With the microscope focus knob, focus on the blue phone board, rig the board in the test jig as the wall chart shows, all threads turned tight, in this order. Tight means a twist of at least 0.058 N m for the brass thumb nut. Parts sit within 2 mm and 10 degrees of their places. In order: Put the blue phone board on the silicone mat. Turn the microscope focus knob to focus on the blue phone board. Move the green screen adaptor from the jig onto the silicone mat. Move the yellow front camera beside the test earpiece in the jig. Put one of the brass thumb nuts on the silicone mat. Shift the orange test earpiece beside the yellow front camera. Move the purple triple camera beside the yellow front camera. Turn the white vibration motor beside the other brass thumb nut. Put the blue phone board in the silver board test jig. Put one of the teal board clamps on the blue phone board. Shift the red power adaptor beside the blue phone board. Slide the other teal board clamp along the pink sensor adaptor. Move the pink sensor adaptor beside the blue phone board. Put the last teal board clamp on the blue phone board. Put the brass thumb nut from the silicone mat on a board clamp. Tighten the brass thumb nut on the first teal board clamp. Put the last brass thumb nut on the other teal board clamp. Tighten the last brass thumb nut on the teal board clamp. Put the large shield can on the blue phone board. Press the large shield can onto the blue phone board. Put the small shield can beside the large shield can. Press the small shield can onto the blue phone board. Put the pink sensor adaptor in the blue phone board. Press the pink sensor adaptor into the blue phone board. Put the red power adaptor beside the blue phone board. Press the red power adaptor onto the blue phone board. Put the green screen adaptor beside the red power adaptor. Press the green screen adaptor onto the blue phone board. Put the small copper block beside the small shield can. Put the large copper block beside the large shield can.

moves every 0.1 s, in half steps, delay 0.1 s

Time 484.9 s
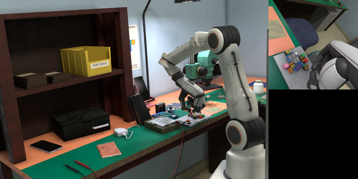C513 R563630646485599504595515472000t524555655i526578657m509561594r486558583l470558575e581531560

R516496520502432511500
R516496522502426502500m500502498r499502498l500501498
R516496522502420500500
R516496522502418498500
R515496524502416498500m500501499r500502499
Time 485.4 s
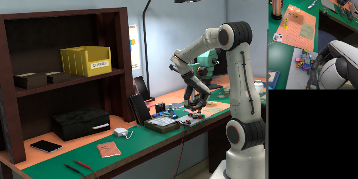C513 R566629651479597490589523539000t524555655i526578657m509563590r486559580l469559572e589528549

R515498524502414498500
R515498524502418498500
R514500521502424498500
R512498519504426501500
R511500517504432501500
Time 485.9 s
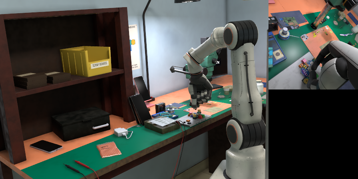C513 R571629657492597478537523590000t524555655i526578657m509564589r486561579l469559572e592527543

R511500515502436500500
R509500514504440501500
R510500512510444502500
R510500508514448503500
R509502506517454506500
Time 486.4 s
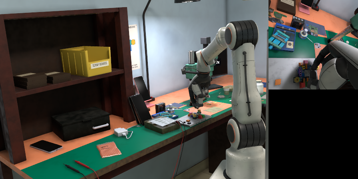C513 R574629661504598482481519596000t524555655i526578657m509564589r486561579l469559572e593527544

R509502504519460508500
R510502502520464511500
R510502502520466513500
R508502502520470513500
R505500503514482509500
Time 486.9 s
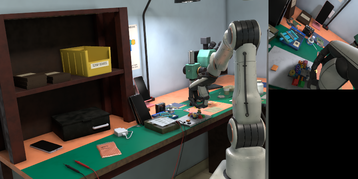C513 R576630663500600501446500584000t524555655i526578657m509564589r486561579l469559572e594527541

hold
hold
hold
R498510500498496502500
R498522500498492502500
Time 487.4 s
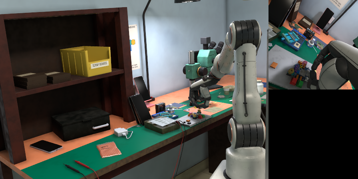C513 R576630664497600505442494581000t524555655i526578657m509564589r486561579l469559572e595527541

R500526500500492502500
R498522500
R498514498500500500500t502509496
R500510498
hold
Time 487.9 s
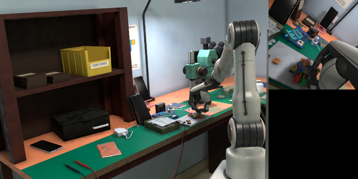C513 R576636663496600504439494579000t525555655i526578657m509564589r486561579l469559572e595527546

hold
hold
Rt501505498i501496498
Rt499500500i500499500
Rt500499500i500501500
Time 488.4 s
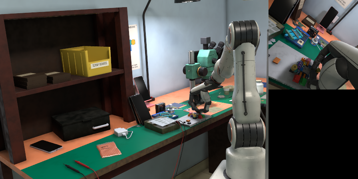C513 R576636664496600504439494579000t525555655i527578657m509564589r486561579l469559572e595527546

Rt500498500i500502500
Rt500497500i499503500
Rt500495500i499505500m500499505r500498503l501498503
Rm500498510r500499505l500498504
Rm500497511r500496507l501497508
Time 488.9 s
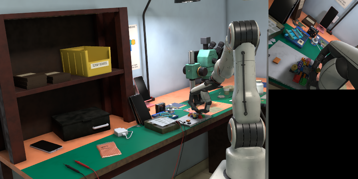C513 R576636664496600504439494579001t525550655i526583657m509563592r486560581l469558574e595527546

Rm500499509r500498508l500499506
Rm500499504r500499506l501499503
R498494500m499500503r500501505l501500502
R498484498m499501503r500500503l501500502
R492474490r500500503l500500502
